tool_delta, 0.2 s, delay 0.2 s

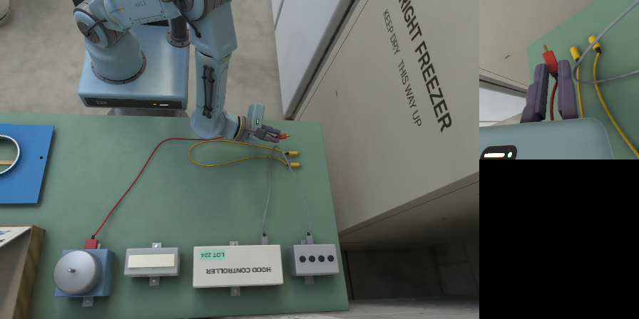R 192 768 401, 95 30 -5, -14 29 -95, 12. Camera 1653, 11 91 39, 99 -12 0

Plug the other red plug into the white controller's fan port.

R509528474490513530488
